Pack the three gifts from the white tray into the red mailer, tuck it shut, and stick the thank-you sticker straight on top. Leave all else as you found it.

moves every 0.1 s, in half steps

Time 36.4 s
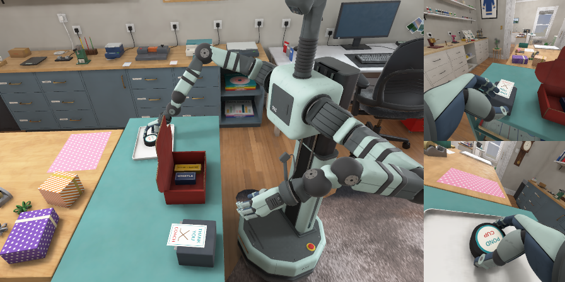C537 R417691513478590462414500551072t512499604i520583605m505584605r492534556e489595538 L519645372451567555575500567032t512483605i518439605m503438605r490438602e628627365

Rt501500500m500495500
Rt500504501i499497501m500499500
Rt500512501i499492501m500496500r500500498
Rt500519500i499490501m500493500
Rt501520500i500491501m500491500r500500497
Rm500491500
Rm500491500r500500498
R501494503t500518499r500500498
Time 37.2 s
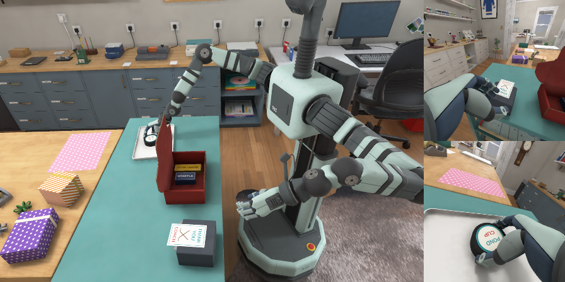C537 R417691513478590462414500551067t513503605i520582606m505582605r492534552e489595538 L519645372451567555575500567032t512483605i518439605m503438605r490438602e628627365

R499480502r500500498
R504452502
R513420501i499491501r500500498
R537412496499498502500
R571434492
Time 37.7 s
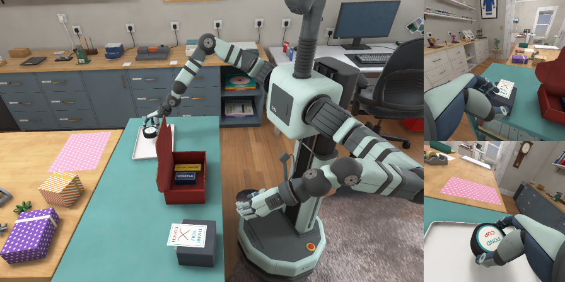C537 R420676513478590462414500551066t512503605i520581606m505582605r492534549e495584541 L519645372451567555575500567032t512483605i518439605m503438605r490438602e628627365

R595458487500496500500m500491500r500501498
R601472483
R602480477501496498500
R600484467501496498500
R597486458500494500500t502517500i500492501r500501499
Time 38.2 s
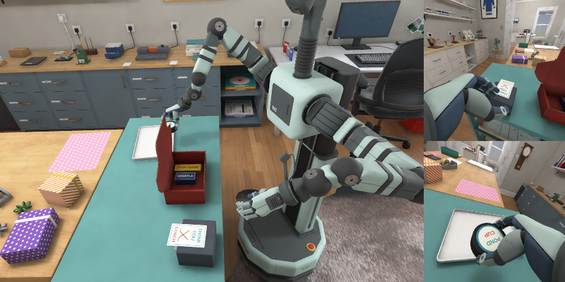C537 R446668507479590461412500548066t512503605i520581606m505582605r492535548e505570543 L519645372451567555575500567032t512483605i518439605m503438605r490438602e628627365

R596490450500490500500
R592492444500490500500e520474445
R585496437500490500500
R573498427500488500500
R561500415501486498500
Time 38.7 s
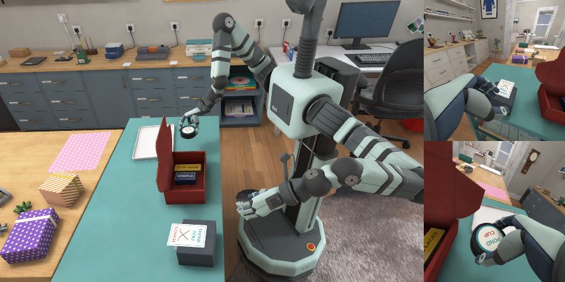C537 R469666490482590460408499539066t512503605i520581606m505581605r492536547e511563525 L519645372451567555575500567032t512483605i518439605m503438605r490438602e628627365

R542502405501484498500
R522504400500482500500
R506508398498480499500
R491510396498480499500
R484508397498480499500
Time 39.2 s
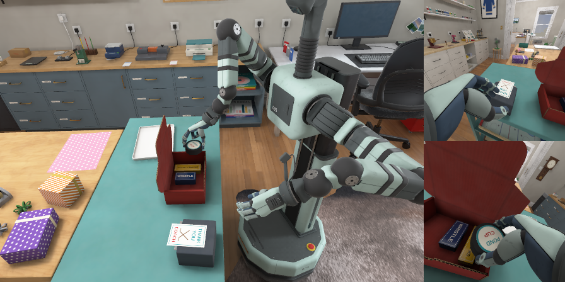C537 R474667463490590458403500524066t512503605i520581606m505581605r492536547e513566507 L519645372451567555575500567032t512483605i518439605m503438605r490438602e628627365

R481508398498480499500
R479508399499480502500
R480508397499480502500
R483506405498482499500
R486506417498484499500
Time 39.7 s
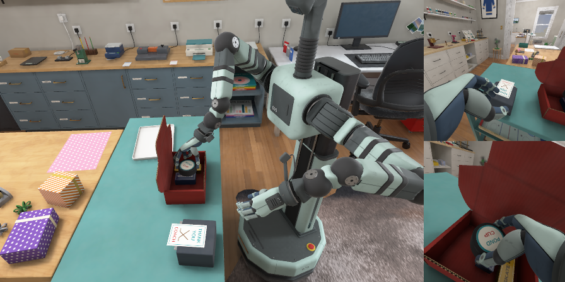C537 R469669435498590456400500506066t512503605i520581606m505581605r492536547e511575496 L519645372451567555575500567032t512483605i518439605m503438605r490438602e628627365

R489504445499488502500
R495502476
hold
hold
hold
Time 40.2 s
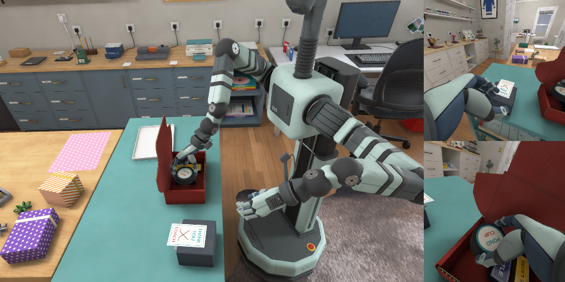C537 R467670427499590456400500501066t512503605i520581606m505581605r492536547e511578492 L519645372451567555575500567032t512483605i518439605m503438605r490438602e628627365

hold
hold
R500500504
hold
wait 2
R504520502
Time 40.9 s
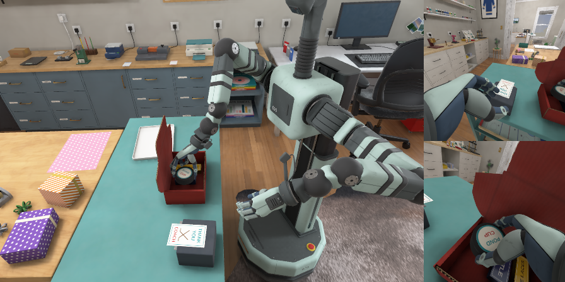C537 R467670427499590456400499501066t512503605i520581606m505581605r492536547e511578492 L519645372451567555575500567032t512483605i518439605m503438605r490438602e628627365

R507542499
R507558499e471548492
R504566502e465558495
R500568509
R501560512
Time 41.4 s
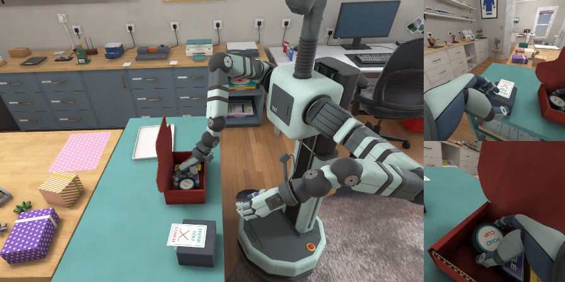C537 R468686428499590456400500501066t512503605i520581606m505581605r492536547e505590490 L519645372451567555575500567032t512483605i518439605m503438605r490438602e628627365

R502538514
R502516516
R501504513
hold
hold
hold
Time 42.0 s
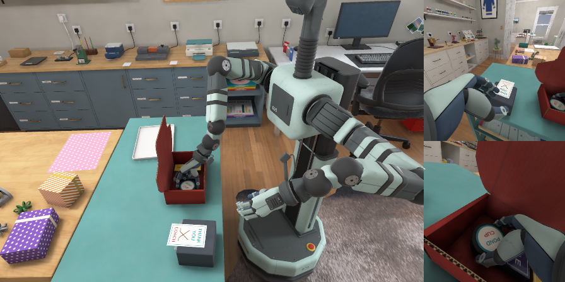C537 R468690430499590456400500501066t512503605i520581606m505581605r492536547e503593490 L519645372451567555575500567032t512483605i518439605m503438605r490438602e628627365

R501502503t501509500i500496500m500496500 L489498506498502499500
R501504503t500499500i500500501m500500501 L476498509496504500500
R501502503i500501500m500501500 L471498511494504499500
R501496503 L471498511492504499500
R503490503t500500501i500501500m500501500 L468496512492504499500
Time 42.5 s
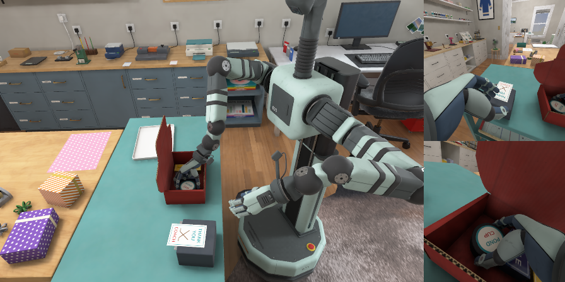C537 R468690430499590456400499501070t512500605i520583606m505583605r492536547e503593490 L513645373453570554577502564032t512483605i518439605m503438605r490438602e623623362

R501480503m500501500 L463496514491504500500
R501460503t500496500i500504499m500505500 L460496515491506500500
R501438503t501490498i500505499m500506500r500499504 L459496515489506500500
R501416503r500499505 L457496514489506500500
R502404505r500500505 L459496515490506498500
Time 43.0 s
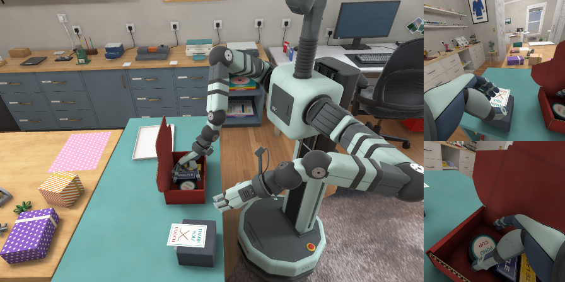C537 R468677430499590456400499501081t513492604i521589604m505589606r492535550e506583494 L502644376456575550580507560032t512483605i518439605m503438605r490438602e611615358

R506404522500498500500r500499505 L458496516492506499500
R511414544498494504500 L458496516491506500500
R517436571497488507500r500499503 L460496515489506500500
R520460589496486509500 L460496515489506500500
R521474601498484510500 L464496513492504499500
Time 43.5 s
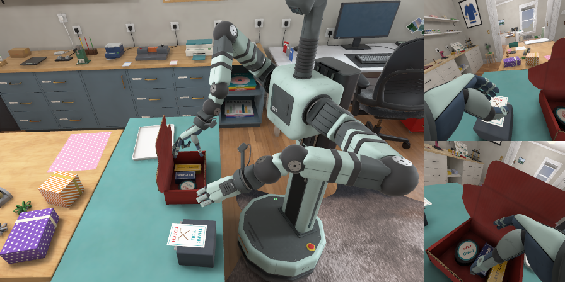C537 R471657443498589454400495494081t513489603i521589604m505590606r492534555e511566512 L491643379460579546583511554032t512483605i518439605m503438605r490438602e599608358

R521478601498484510500 L471498511494504499500
R522482590498486510500 L474498510494504499500
R519486572497490507500 L476498509494504499500
R511492540498494504500 L484500506
hold
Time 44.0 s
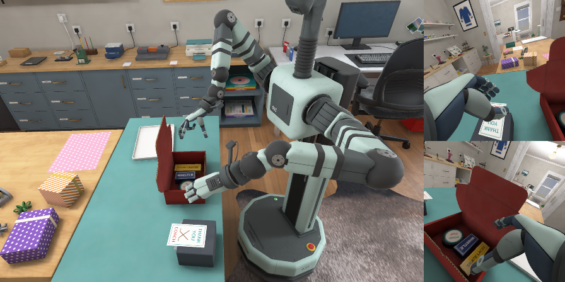C537 R475652463497588452402487483081t513489603i521589604m505590606r492534555e512562535 L484642381462582543585512551032t512483605i518439605m503438605r490438602e591605358

R501502503
hold
hold
L502498505
R501502503 B499503496
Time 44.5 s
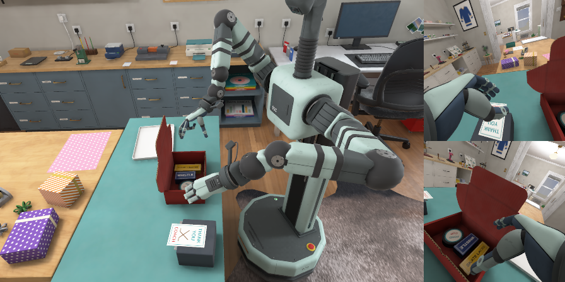C537 R475652463497588452402487483081t513489603i521589604m505590606r492534555e512562535 L484642380462582543585512551032t512483605i518439605m503438605r490438602e591605358

B494513485
B489526470
B484539456
B480548446
B478554439
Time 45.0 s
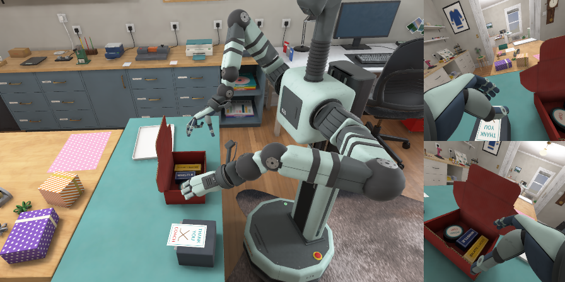C537 R484652466491588453401487495081t513489603i521589604m505590606r492534555e529562532 L482642383468582548591512540032t512483605i518439605m503438605r490438602e586605347

B478555437
B480553440
B482546448
B486536459
B490523473
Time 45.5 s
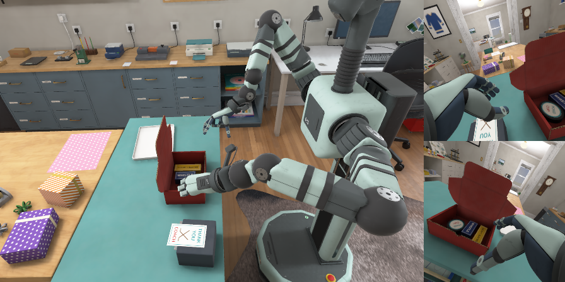C537 R500652466482588456402487516081t513489603i521589604m505590606r492534555e557562523 L481642385478582554597512521032t512483605i518439605m503438605r490438602e575605330

B496509488
hold
hold
hold
hold
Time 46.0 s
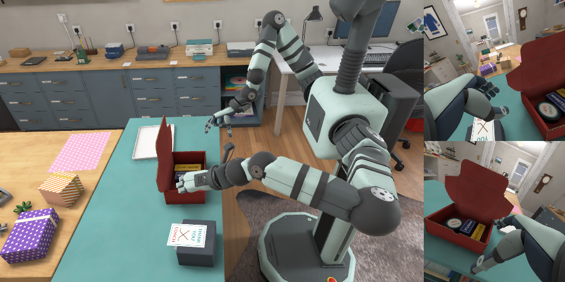C537 R501653468481588456402488518081t513489603i521589604m505590606r492534555e560562522 L480642387480582553598512518032t512483605i518439605m503438605r490438602e574605329

hold
hold
hold
hold
hold
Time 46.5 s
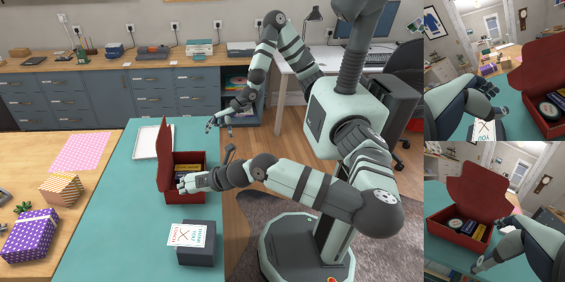C537 R501652467481588456402487518081t513489603i521589604m505590606r492534555e560562522 L481642386479582554597512518032t512483605i518439605m503438605r490438602e574605329

R475492512500498502500t500502501i499499501m500498500 L483498511498502502500
R446484523t500505501i499495501m500495500 L465496518496504502500
R422480533500496502500t500508501i500492501m500492500 L450496527494504502500
R411476538500496504500t500510501i500491500m500490500 L444496530492504503500
R407474542498496504500t500510501i500494499m500489500 L442496530492506503500
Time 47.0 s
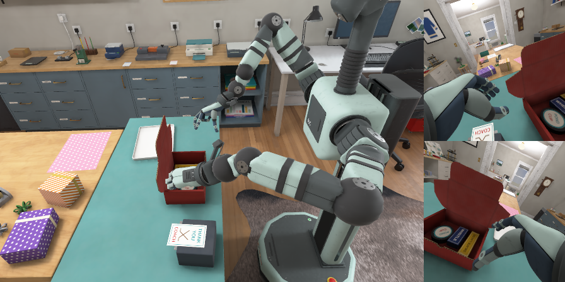C537 R486648473480588456402486515072t513496604i520579607m505582606r492534555e558566528 L470641391480584551598514515032t512483605i518439605m503438605r490438602e565601335

R409472538498496504500t500507500m500489500 L440496530494506504500
R407472538500496504500t500504499i500496499m500489500 L442498532494504506500
R407472536500496504500t500503498i500493499m500489499 L446504535494504504500
R408480530500496504500t500506500i500490500m500495500 L454508533494504504500
R413490518500496504500t500509500i500490500m500495500 L462510530
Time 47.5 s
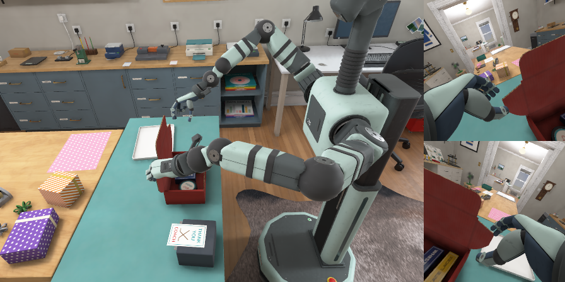C537 R460641482480587455402483511048t513506605i520569605m505565605r492534555e552573529 L455642399480586547598518509032t512483605i518439605m503438605r490438602e551598347

R436506498t500511500i500495500m500496500 L472514524498500502500
R461516483t499500500i500499500m500499500 L483514521
R485512485t500503499i500496499m500496499r500500499 L493510514
R498504494t500501500i500499500m500499500r500499500
Rt500502500r500500501
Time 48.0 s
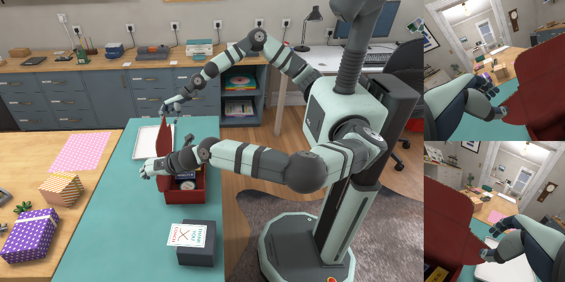C537 R449643480479587454402482510035t513514604i520562605m505561605r492534555e545579524 L450644403480586546598518509032t512483605i518439605m503438605r490438602e547599352

Rt500508499i500497500m500497499r500500499
Rt500501500i500499500m500501500r500501500
Rt500503500i500499500m500499500
R502502500t500499500i500501500m500502501r500500501
L504502500
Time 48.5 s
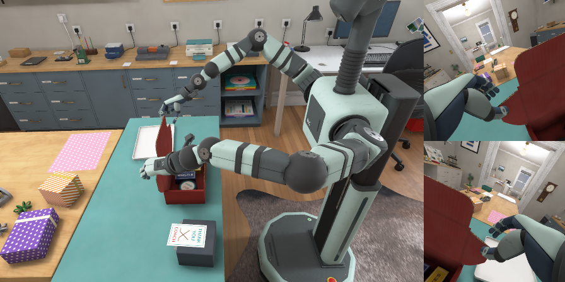C537 R449643480479587454402482510031t513518604i520561605m505561605r492534556e545579524 L450644403480586546598518509032t512483605i518439605m503438605r490438602e547599352

hold
hold
hold
R504514494t500503500i500497500m500496500 L504514506t500496500i500503500m500503500r500504500
R505528488t500505500i500496500m500495500 L503526510t500494500i500504500m500505500r500505500
R503534484i500496500m500494500 L503532514i500504500r500505500
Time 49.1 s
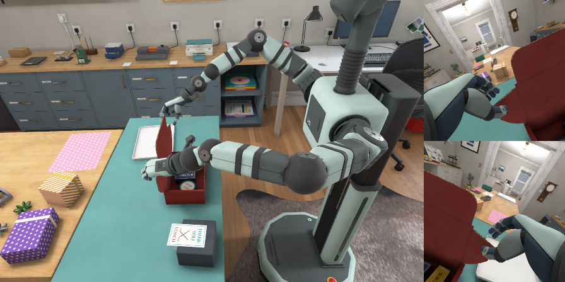C537 R450645479479587454402482510027t513520604i520559605m505559606r492534556e544580524 L450647404480586546598518509027t513480605i518441605m504441605r490441602e546600352

R503530486t500504500i500496500m500494500 L501530512t500495500i500504500m500505500r500505500
R505518492t500503500i500496500m500494500 L503518508t500495500i500504500m500505500r500505500
Rt500503500i500496500m500494499 L504506504i500504500m500505500r500505500
Rt500503500i500496500m500494499 Lt500495500i500505500m500505500r500505500
Rt500504500i500496500m500495500 Lt500495500i500505500m500505500r500505500
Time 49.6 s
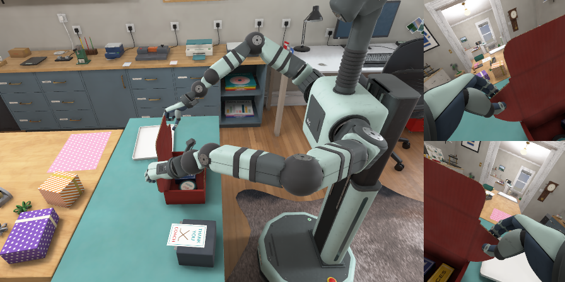C537 R450650477479587454402482510016t513524604i520554605m505551605r492534556e543581523 L450651406480586546598518509014t513474605i518446605m504447605r490448602e545602352

Rt500504500i500495500m500495500 L502502500t500495500i500505500m500505500r500505500
R502500500500502502500t500504500i500495500m500495500 L502502500500498500500t500495500i500505500m500505500r500505500e496510502
R506502500500510502500t500504500i500495500m500501500 L506500500500490500500t500495500i500505500m500505500r500505500e496508502
R510502499500520500500t500504500i500495500m500502500 L512500503500478500500i500505500m500505500r500505500e500494504
R514502497500530498500t499504500i500495500 L516500503500470500500t500498499i500505500m500502500r500501499e495486512
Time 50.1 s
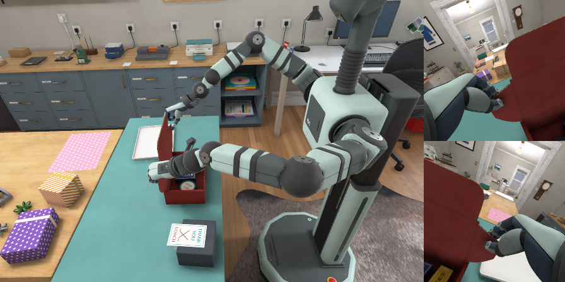C537 R450649477475586456403481518004t513530604i520546606m505548606r492534556e543580521 L451651406476586544597518517001t513469605i518455606m503455606r489454603e545602352

R514500495500536500500t499504500i500499500 L516500505500466500500t501487495i500505497m500502498r500503498e491488517
R514500495500538500500t500504500 L514502507500462500500t503476489i499510494m500505496r501505498
R514502495500538500500t500504500i500499499m500499499 L514502507500462500500t505469484i499513492m500508495r501506497
R514502495500536500500t502509496i498492497m500493497r500500499 L516500507500462500500t505471485r501507497
R516502493500536500500t503519491i497486495m499487494r500500497 L515500509502462500500m501508496
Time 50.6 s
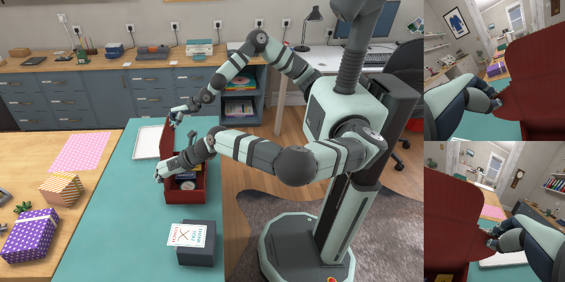C537 R453649477462586466415482549000t512535605i520545605m506549606r492534556e543576511 L453651406463587534586518547000t511467604i516457604m502455605r489453603e543599358

R515500491496536494500t504526486i496483493m498483491 L513500509504464494500
R513500491493536490500i496485493 L511500511509464489500
R511502489491534487500t506525486r500500498 L511500511511466485500
R511502489487532485500r500500498 L511500513513468485500
R511502489485530485500i496487494r500500498 L509500515517470485500e485488553
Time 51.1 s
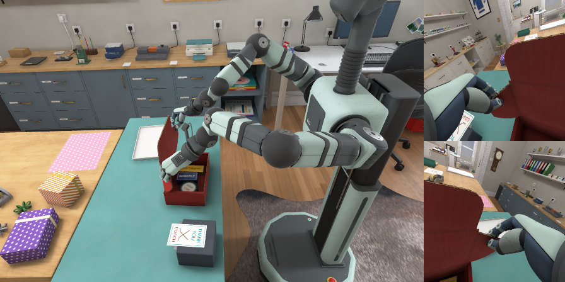C537 R455649475460588473433493574000t510536603i520542605m509548605r492534552e542577500 L456651408461588528568507573000t511466604i515456604m503455605r489455602e537596370

R511502487481528485500 L509500515519470483500e491480553
R509502487479528487500t508524487i496488494m495483490r500500498 L509500513521472485500e495480546
R509502487477528486500 L509502513523472485500e498484538
R507502486477526488500 L507502512525474488500i502516492r501502500e498486532
R507504486475526490500t511524487i496491495m496481489r500501498 L507502512525474490500e498488528
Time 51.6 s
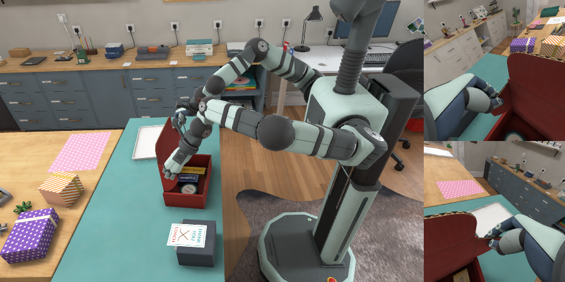C537 R457649473463587467455514588000t508537603i521539604m508550606r492534549e540580497 L457651410464587535546484587000t513466604i515455604m503456604r490458601e536591380

R509504485474526492500 L509502515524472494500e500488524
R509506483474528496500 L511502517524472496500e503488522
R511506481476528500500t514524487i497493497m497479488r500501499 L515504517526472500500e503488512
R515508481476528504500 L517506519526472506500e504490502
R517512479477528511500t516524487r500501499 L521510521525474512500t502473486i501517492m501510495r500502499e503498490
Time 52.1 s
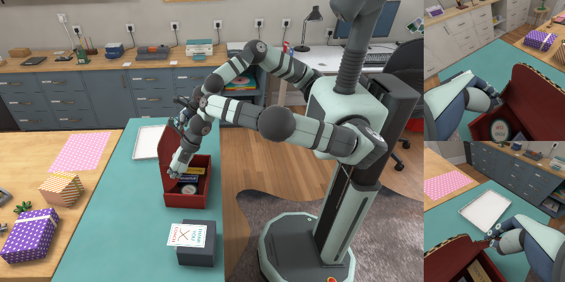C537 R459649471454580460479533592000t507538602i520538604m507550606r492536547e539582498 L459651412453579540520466592000t514466604i515454605m503454605r490458602e537588383

R521514479479526515500 L527514522523478516500
R525518482481522521500t516524487i496492496m497480490 L529518522523482522500t501473486i501516493
R527520484482520525500i495490495m497479488 L533520520520486527500i499515494
R533526486484514529500 L541530519516490531500i499517493e501508478
R537532488486506533500t516526485 L549540515512494533500e500500498
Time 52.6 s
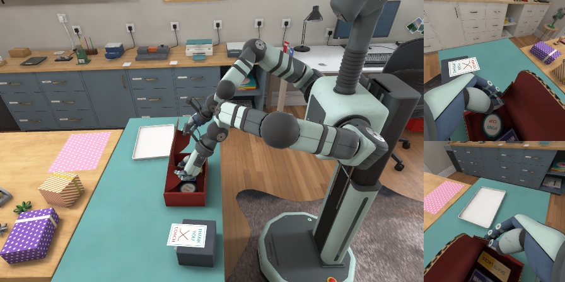C537 R464652468434564461489543590000t509536603i520541605m506549605r492536547e539582502 L465654414433563538512458590001t514467605i520454605m502453605r490456603e538589378

R545542493488496533500 L553550513500496530500i496513494e494498534
R550552497490486531500e488528525 L555560512486498523500e487498573
R550566499496478526500t516528484m498481489 L550568509475502514500t501471485i496515493m502509496e487506601
R542578501503472518500t504529485i497487493m498485492 L540576505471502510500e489520614
R532582500507474510500 L526574500474502506500e493530606
